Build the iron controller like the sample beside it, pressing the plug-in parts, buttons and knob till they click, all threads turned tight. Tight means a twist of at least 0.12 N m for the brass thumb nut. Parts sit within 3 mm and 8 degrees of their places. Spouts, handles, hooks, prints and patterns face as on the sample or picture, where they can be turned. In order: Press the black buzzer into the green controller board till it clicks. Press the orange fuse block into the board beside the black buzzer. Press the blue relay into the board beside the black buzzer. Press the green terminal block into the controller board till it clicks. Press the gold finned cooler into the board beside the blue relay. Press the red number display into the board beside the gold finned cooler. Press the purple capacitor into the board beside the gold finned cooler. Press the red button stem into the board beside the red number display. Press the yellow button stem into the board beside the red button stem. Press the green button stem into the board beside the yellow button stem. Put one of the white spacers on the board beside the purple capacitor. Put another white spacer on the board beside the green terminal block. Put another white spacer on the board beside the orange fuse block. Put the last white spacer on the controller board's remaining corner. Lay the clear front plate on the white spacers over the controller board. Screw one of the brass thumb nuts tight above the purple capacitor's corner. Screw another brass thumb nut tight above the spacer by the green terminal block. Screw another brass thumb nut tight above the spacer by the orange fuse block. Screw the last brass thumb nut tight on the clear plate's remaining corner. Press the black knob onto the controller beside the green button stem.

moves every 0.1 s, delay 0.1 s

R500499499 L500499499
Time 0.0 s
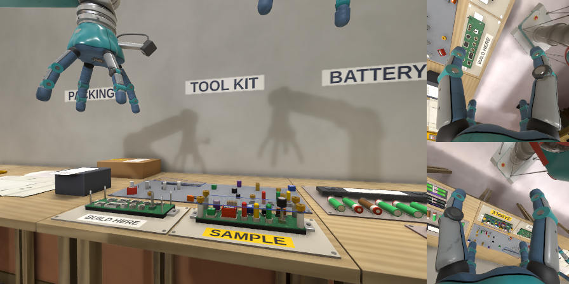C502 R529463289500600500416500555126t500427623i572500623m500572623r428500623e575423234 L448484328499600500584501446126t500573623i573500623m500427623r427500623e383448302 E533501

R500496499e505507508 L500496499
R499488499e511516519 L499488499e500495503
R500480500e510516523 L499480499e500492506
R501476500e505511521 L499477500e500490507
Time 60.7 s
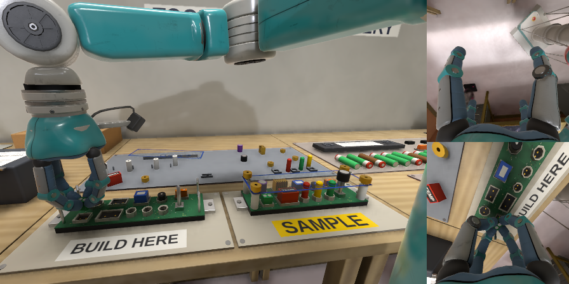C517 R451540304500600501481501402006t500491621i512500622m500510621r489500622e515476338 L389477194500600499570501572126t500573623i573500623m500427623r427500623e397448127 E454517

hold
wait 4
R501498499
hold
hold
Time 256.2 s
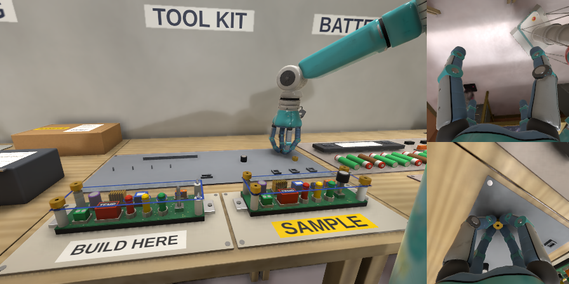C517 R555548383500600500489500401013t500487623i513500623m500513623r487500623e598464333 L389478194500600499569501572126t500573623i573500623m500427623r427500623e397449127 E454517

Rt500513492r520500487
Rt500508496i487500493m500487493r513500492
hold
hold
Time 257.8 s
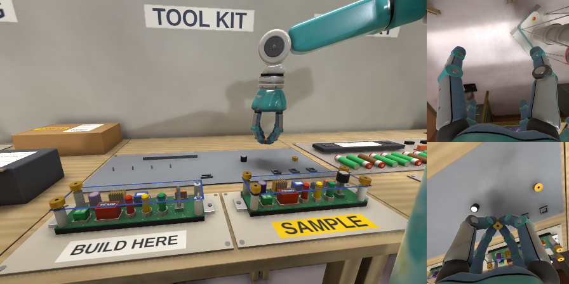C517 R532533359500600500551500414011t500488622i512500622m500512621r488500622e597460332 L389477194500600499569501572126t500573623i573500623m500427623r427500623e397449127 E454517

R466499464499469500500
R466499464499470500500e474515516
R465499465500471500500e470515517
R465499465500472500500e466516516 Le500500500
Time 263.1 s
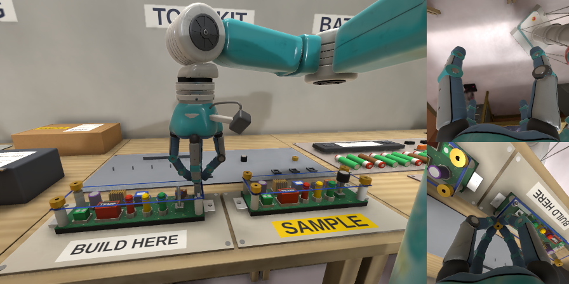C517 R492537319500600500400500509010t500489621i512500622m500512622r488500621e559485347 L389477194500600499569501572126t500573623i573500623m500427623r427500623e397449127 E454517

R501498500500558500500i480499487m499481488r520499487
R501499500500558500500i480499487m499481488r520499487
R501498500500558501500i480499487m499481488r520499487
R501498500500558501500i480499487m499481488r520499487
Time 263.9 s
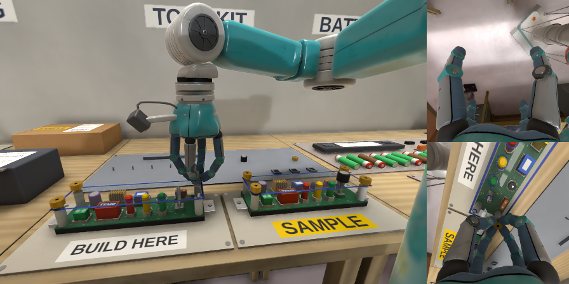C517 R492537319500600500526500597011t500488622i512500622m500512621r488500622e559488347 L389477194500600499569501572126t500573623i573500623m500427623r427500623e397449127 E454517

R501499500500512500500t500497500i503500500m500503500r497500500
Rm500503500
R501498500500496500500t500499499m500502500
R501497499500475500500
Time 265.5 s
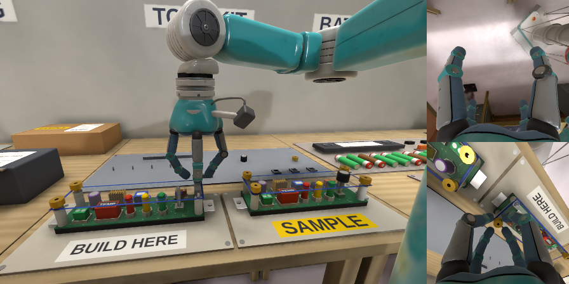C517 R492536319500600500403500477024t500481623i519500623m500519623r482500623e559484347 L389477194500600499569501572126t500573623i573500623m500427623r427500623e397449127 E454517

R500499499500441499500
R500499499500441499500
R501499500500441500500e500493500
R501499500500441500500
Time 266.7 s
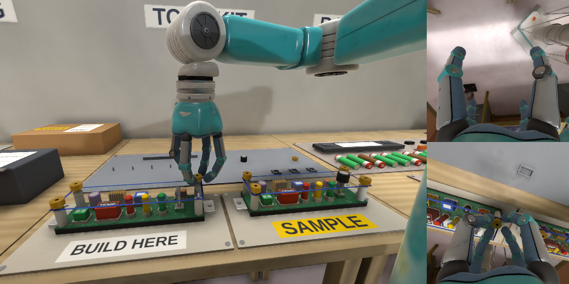C517 R492537319500600500597500477020t500483623i517500623m500517623r483500623e559481347 L389478194500600499569501572126t500573623i573500623m500427623r427500623e397449127 E454517

Rt500504500i496500500m500496500r504500500
Rt500499500i496500500r504500500
R501499499500500500500t500504498i495500498m500494497r505500498
R501499499500504500500t500511494i487500492m500485491r513500492
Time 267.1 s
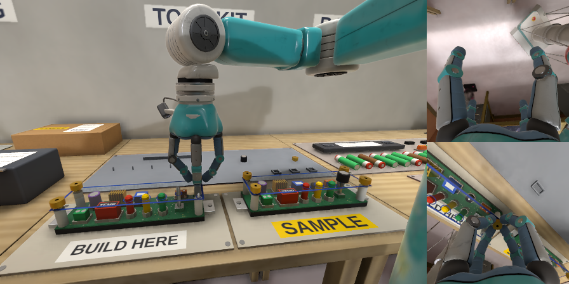C517 R492537319500600500600500508014t500486624i514500623m500513624r486500623e559481347 L389478194500600499569501572126t500573623i573500623m500427623r427500623e397449127 E454517

R500499500500525500500t500513493i485500490m500483489r515500490
R500498500500547500500m500484490r514500491
R500498500500557501500i487500492m500485491r514500492
R500498500500559501500i487500493
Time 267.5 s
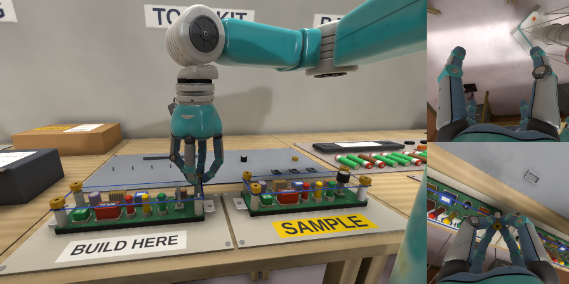C517 R492538319500600500596500472011t500487623i512500622m500511622r487500622e559482347 L389478194500600499569501572126t500573623i573500623m500427623r427500623e397449127 E454517

R500498500500559500500i486500492m500484490r515500491
R500498500500559500500t500513493i484500491m500481489r517500490e501499501
R500498500500560501500t500515491i482500488m500479486r519500488
R501498500500560501500i481500488m500478486r520500488
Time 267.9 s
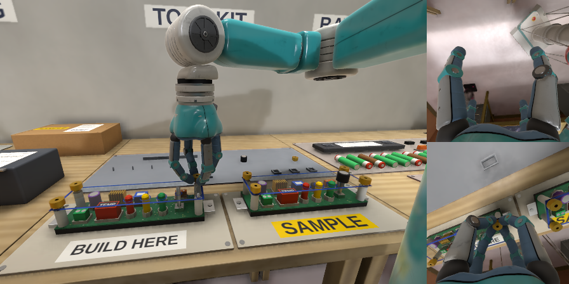C517 R492538319500600500539500408011t500488622i512500622m500512622r488500622e559483347 L389477194500600499569501572126t500573623i573500623m500427623r427500623e397449127 E454517

R501498500500559500500t500515491
R501497500500559500500
R501497500500559500500
R501498500500559501500
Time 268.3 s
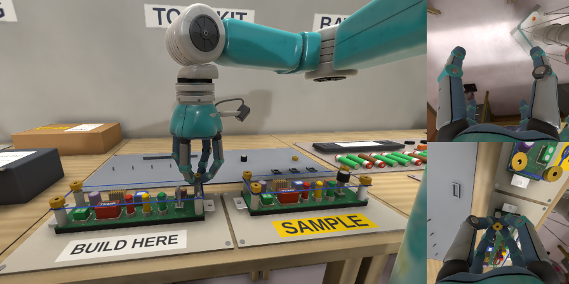C517 R492537319500600500452500412010t500488622i511500621m500512622r488500622e559484347 L389477194500600499569501572126t500573623i573500623m500427623r427500623e397449127 E454517

R501498500500560501500
R501497500500560500500
R501497501499559500500
R501498500500559501500
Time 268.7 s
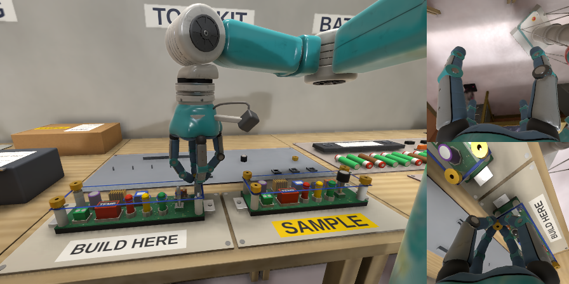C517 R492537319500600500402500482010t500488622i511500621m500512622r488500622e559485347 L389477194500600499569501572126t500573623i573500623m500427623r427500623e397449127 E454517

R501497500500560501500
R501497500500559500500
R501498500500559500500
R502497500500560501500e500500499
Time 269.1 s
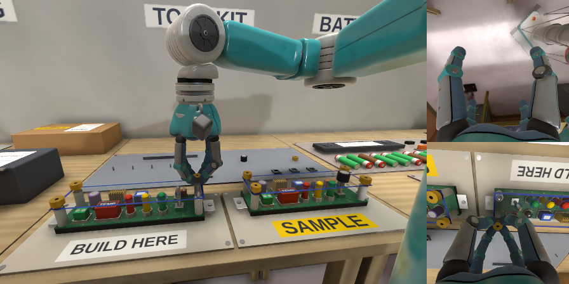C517 R492537319500600500424500565010t500488622i512500622m500511622r488500622e559487347 L389477194500600499569501572126t500573623i573500623m500427623r427500623e397449127 E454517

R502497500500560501500
R501498500500559500500t500512494i485500492m500483490r515500492
R501497500500559500500t500504498i495500497m500494497r505500497
R501497500500555501500t500499500i501500500m500501500r499500500
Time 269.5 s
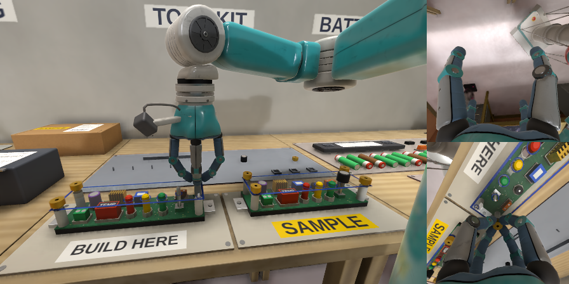C517 R492538319500600500504500600010t500488622i512500622m500511622r488500622e559489346 L389478194500600499569501572126t500573623i573500623m500427623r427500623e397449127 E454517

R501498499500534501500t500498500i502500500m500502500r498500500
R501498499500508500500t500497500i503500500m500503500r497500500
R501497500500478500500t500497499i503500499m500503499r497500499
R501496500500453500500
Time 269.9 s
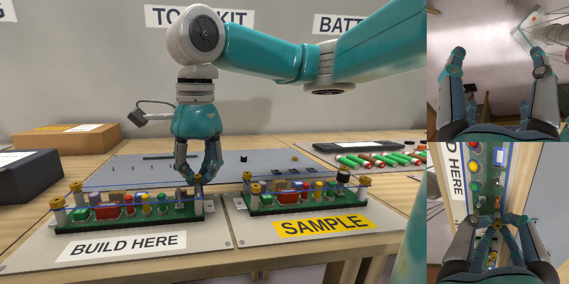C517 R492537319500600500552500586016t500485623i515500622m500514623r486500622e559490346 L389477194500600499569501572126t500573623i573500623m500427623r427500623e397449127 E454517

R501496499500443499500t500498500i502500500m500504500r498500500
R500497499500441499500i502500501r498500501
R500498499500440500500t500499501m500503501
R500499499500441500500t500499500i502500501r498500501
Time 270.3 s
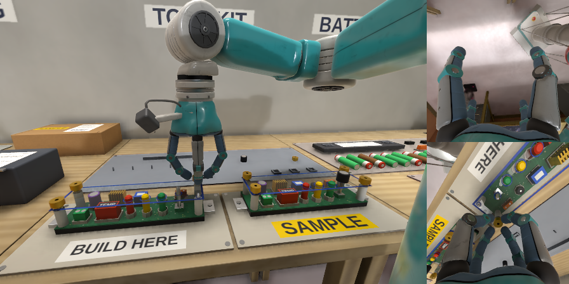C517 R492536319500600500477500597022t500482623i517500622m500517622r483500622e559488347 L389477194500600499569501572126t500573623i573500623m500427623r427500623e397449127 E454517

R501499500500441500500
R500498500500441500500t500499500e501493501
R500498500501441500500
R500499499501441500500
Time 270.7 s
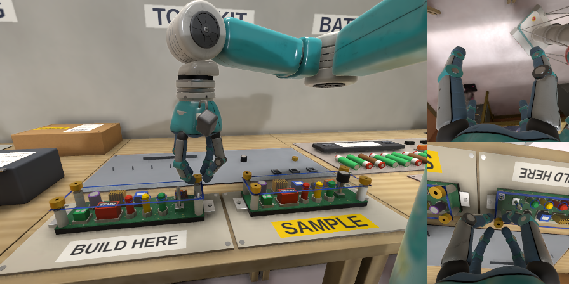C517 R492536319500600499410500543024t500481623i518500623m500519623r482500623e559486347 L389477194500600499569501572126t500573623i573500623m500427623r427500623e397449127 E454517

R501499499500440499500
R501498500500440499500
R500499500501441500500
R500499499501441500500
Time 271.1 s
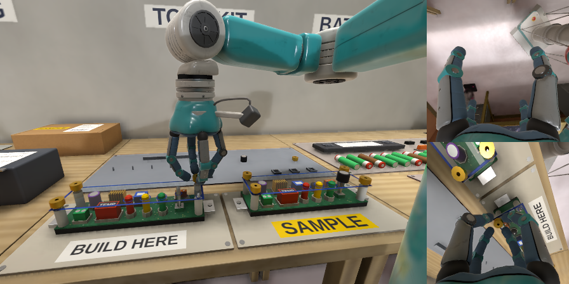C517 R492536319500600500410500456024t500481623i519500623m500519623r481500623e559485347 L389477194500600499569501572126t500573623i573500623m500427623r427500623e397449127 E454517

R501499499500441499500
R501499499500441499500
R500499500500441500500
R500498500500440500500
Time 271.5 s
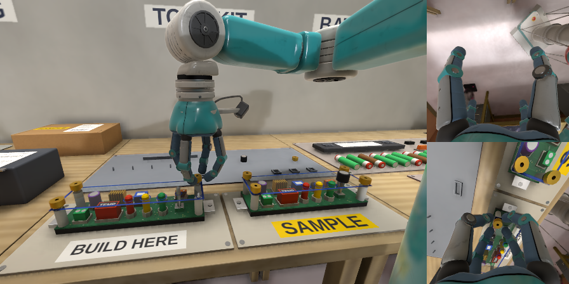C517 R492536319500600500477500403024t500481623i519500623m500519623r481500623e559484347 L389477194500600499569501572126t500573623i573500623m500427623r427500623e397449127 E454517

R501498500501441500500
R501499499501441500500
R500500499500441500500
R500501500500441499500t500504500i497500500m500496500r503500500e500495501
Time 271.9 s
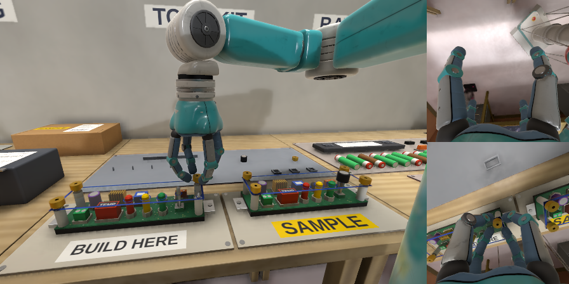C517 R492536319500600500562500421024t500481623i519500623m500519623r481500623e559483347 L389477194500600499569501572126t500573623i573500623m500427623r427500623e397449127 E454517

R501501500501441499500i496500500r504500500
R501501500500444500500t500505500m500495500
R500500500500465500500t500505500i496500500m500495500r504500500
R500500500500488500500t500504500i496500500m500496500r504500500
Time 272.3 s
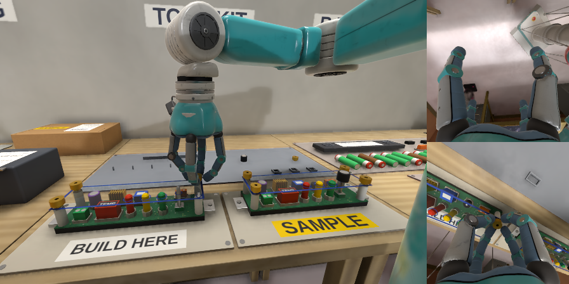C517 R492537319500600500600500497017t500485623i516500623m500515623r484500623e559481347 L389477194500600499569501572126t500573623i573500623m500427623r427500623e397449127 E454517

Rt500501500i499500500m500499500r501500500
R501499499t500506496i491500495m500490494r510500495
R501499499500504500500t500512492i483500489m500481488r518500489
R501499500500525500500t500515491i480500487m500478486r521500487
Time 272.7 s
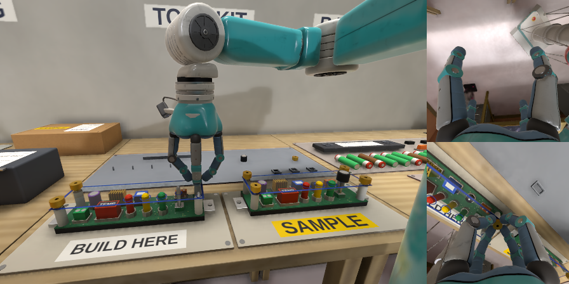C517 R492537319500600500600500508014t500486623i513500623m500513623r486500623e559481347 L389477194500600499569501572126t500573623i573500623m500427623r427500623e397449127 E454517

R501499499500547501500r520500487
R501498499500557501500t500515491i481500488m500479487r521500487
R501498500500559500500
R500498500500559500500
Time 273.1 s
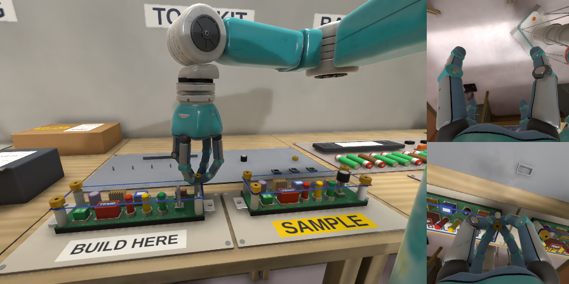C517 R492537319500600500587500451011t500488622i512500621m500511622r488500622e560482347 L389477194500600499569501572126t500573623i573500623m500427623r427500623e397449127 E454517

R500498500500559500500t500517489i478500485m500476483r524500484
R501498500500560501500t500516491i480500487m500478485r522500486
R501498500500560501500t500515491i481500488m500479486r521500487
R501498500500559500500i480500487m500477485r522500486
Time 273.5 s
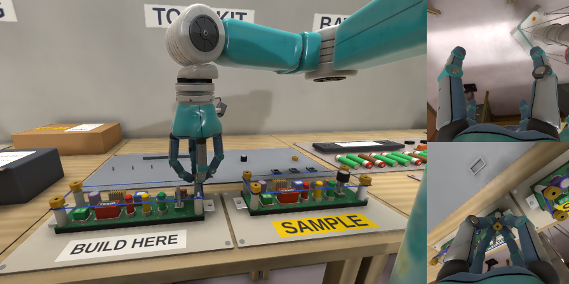C517 R492537319500600500517500401010t500488622i511500621m500512622r488500622e559484347 L389477194500600499569501572126t500573623i573500623m500427623r427500623e397449127 E454517

R501498500500559500500t500518488i477500484m500474481r525500482
R501498500500559501500t500520486i474500481m500472478r528500479
R501498500500559501500i473500480m500471477r529500478e502501500
R501498500499560500500t500520486
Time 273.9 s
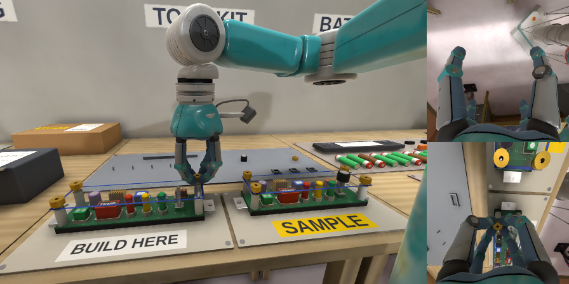C517 R492537319500600500434500425010t500488622i511500621m500512622r488500622e559486347 L389477194500600499569501572126t500573623i573500623m500427623r427500623e397449127 E454517

R501498500499560500500
R501498500500559500500
R501498500500559500500
R501498500500560501500
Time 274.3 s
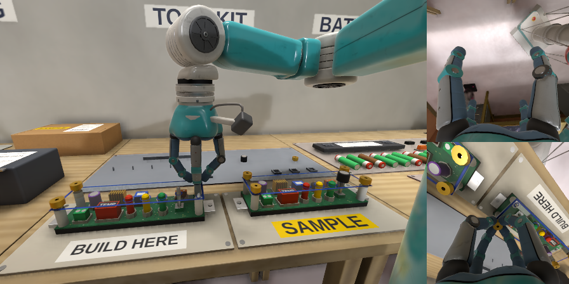C517 R492538319500600500400500504010t500489621i511500621m500512622r488500621e559487347 L389477194500600499569501572126t500573623i573500623m500427623r427500623e397449127 E454517

R501498500500560501500
R501497500500559500500
R501497500500559500500
R501498500500559501500
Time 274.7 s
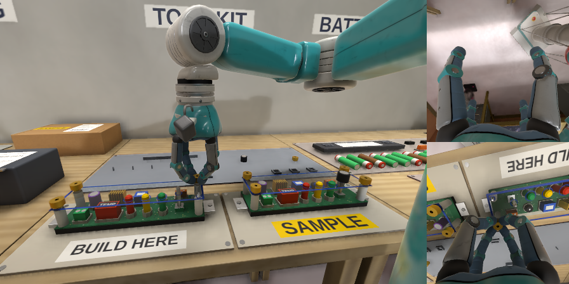C517 R492538319500600500441500581010t500489621i511500621m500511622r488500621e559489346 L389477194500600499569501572126t500573623i573500623m500427623r427500623e397449127 E454517

R501498500500559501500t500516490i479500486m500477484r522500485e501500500
R501497500500559500500t500506497i492500496m500491496r508500496
R501497500500555500500t500499500i501500500m500501500r499500500
R501498500500535501500t500498500i502500500m500502500r498500500
